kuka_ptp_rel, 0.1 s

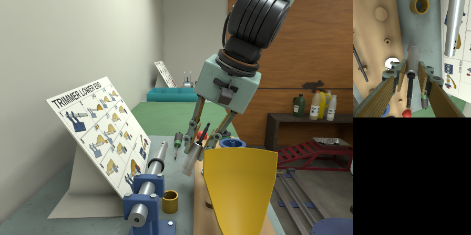R joints -32 46 97 -42 37 -8, 829 345 98, 32 -27 -91, 90 -21 38, 29. Torso joints 147. Base. Camera 833 904 347, 9 -96 -28, -100 -9 -1

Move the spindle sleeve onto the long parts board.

PTP_REL {A1 0.60, A2 0.00, A3 -0.90, A4 4.51, A5 0.73, A6 1.94}
GRIP(18.4)
